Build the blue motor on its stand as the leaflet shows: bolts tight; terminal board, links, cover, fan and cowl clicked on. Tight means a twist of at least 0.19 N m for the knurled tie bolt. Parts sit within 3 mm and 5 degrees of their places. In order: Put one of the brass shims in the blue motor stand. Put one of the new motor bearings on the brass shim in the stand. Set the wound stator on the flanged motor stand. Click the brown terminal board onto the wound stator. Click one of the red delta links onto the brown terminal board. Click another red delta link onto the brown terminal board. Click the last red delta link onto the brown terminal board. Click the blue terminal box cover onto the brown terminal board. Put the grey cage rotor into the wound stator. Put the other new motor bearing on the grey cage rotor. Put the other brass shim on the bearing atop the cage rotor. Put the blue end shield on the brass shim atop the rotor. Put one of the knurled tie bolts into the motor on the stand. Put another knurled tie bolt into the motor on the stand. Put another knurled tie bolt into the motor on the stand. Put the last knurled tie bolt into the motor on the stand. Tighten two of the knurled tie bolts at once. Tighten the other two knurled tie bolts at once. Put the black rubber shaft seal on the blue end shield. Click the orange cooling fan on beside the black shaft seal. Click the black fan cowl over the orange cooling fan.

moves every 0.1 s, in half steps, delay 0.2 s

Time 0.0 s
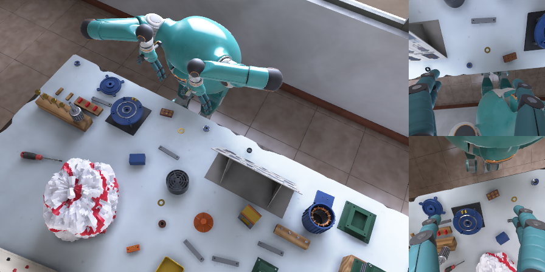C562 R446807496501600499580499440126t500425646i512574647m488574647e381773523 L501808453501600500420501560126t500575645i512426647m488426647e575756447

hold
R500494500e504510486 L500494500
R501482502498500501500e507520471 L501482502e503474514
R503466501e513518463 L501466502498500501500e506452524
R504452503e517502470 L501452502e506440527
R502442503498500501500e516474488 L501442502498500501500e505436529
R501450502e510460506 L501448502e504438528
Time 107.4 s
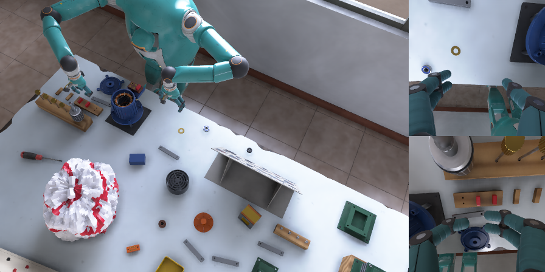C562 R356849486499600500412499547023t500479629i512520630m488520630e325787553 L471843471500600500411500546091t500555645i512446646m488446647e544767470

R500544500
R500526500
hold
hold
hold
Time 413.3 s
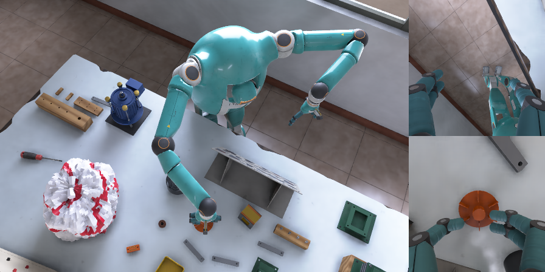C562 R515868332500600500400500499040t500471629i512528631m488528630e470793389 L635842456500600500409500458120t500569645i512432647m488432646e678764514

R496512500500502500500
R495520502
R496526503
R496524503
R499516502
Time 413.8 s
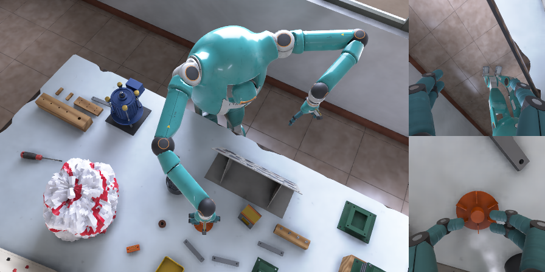C562 R514872333500600500400500500040t500471629i512528631m488528630e470794389 L635842456500600500409500458120t500569645i512432647m488432646e678764514

R500508500
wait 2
Rt500504500i500496500m500496500
Ri500495500m500495500
Rt500504500i500495500m500495500
Rt500503500i500495500m500495500
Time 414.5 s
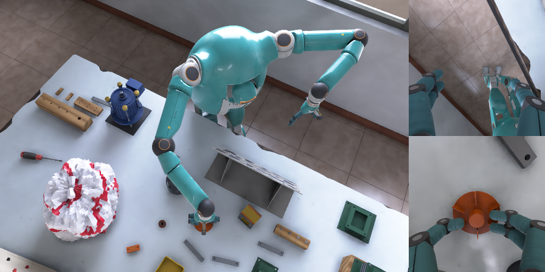C562 R514875333500600500400500500039t500472630i512527631m488527630e470796390 L635842456500600500409500458120t500569645i512432647m488432646e678764514

Ri500495500m500495500
Rt500502500i500495500m500495500
Rt500503500i500495500m500495500
Rt500504500i500495500m500495500
Rt500504500i500495500m500495500
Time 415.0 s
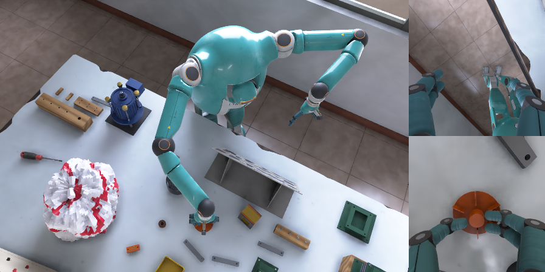C562 R514875333500600500400500500026t500476630i512520631m488520630e470796390 L635842456500600500409500458120t500569645i512432647m488432646e678764514

Rt500504500i500495500m500495500
Rt500499500i500500499m500495500
Rt500505497i500496498m500496498
Rt500511493i500491495m500492495
Rt500513493m500492495
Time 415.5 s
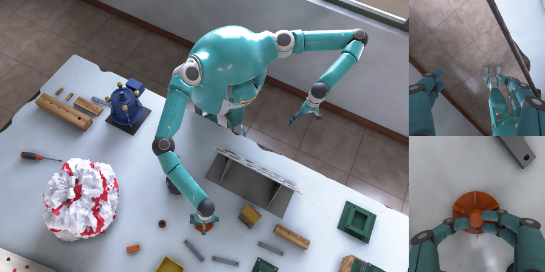C562 R514875333500600500400500500019t500479630i512515631m488514631e470796390 L635842456500600500409500458120t500569645i512432647m488432646e678764514

Rt500511494
Rt500512494i500489495m500491494
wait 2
R500490500 L500492500t500502500i500498500m500498500
R500478500 L500478500
R501458498 L500460500
R500440500501502503500 L500442500
R501416503 L500422500
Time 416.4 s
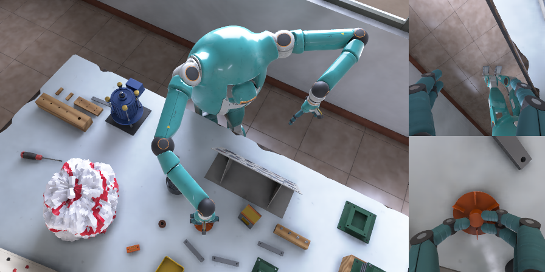C562 R514871333500600500400500500017t500480630i512515631m488514630e469795390 L635839456500600500409500458124t500571645i512430647m488430646e678763514

R500400509500500500500 L500406500
R499394526 L500400500
R498398546 L500402500
R499404564t500513493m500490495 L500416500502500501500
R500410575t500514492i500488493m500489494 L500434500
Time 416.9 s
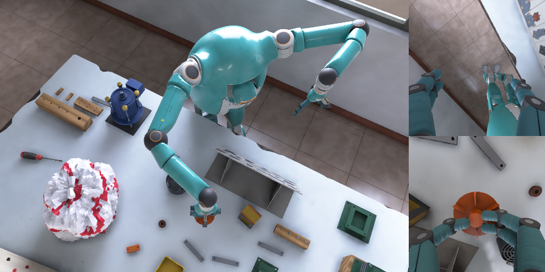C562 R514846337500600499400500501017t500480630i512515631m488514630e463783390 L635815456500600499409500458125t500571645i512430647m488430646e677756518

R499418581t500516491i500487493m500488494 L500454500
R500420584i500486492m500487493e462452524 L500472500
R500420584t500516490 L500488500
R499420586
R500426589
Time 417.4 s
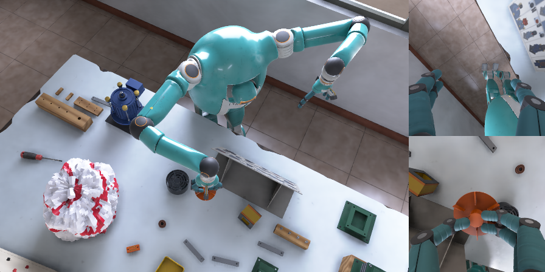C562 R514822358499600499400499500017t500480630i512515631m488514630e451770396 L635801456500600500409500458125t500571645i512430647m488430646e675752518

R500432593
R499442599
R499454601
R501472591
R502486576
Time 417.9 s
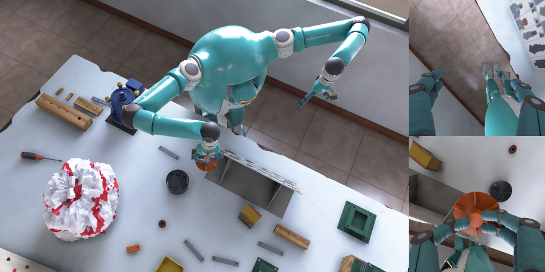C562 R514804384499600499400499500017t500480630i512515631m488514630e444760403 L635801456500600500409500458125t500571645i512430647m488430646e675752518

R499494553
R501498531
R501500516t500515491i500487493m500489494
Rt500512493i500490495m500491496
hold
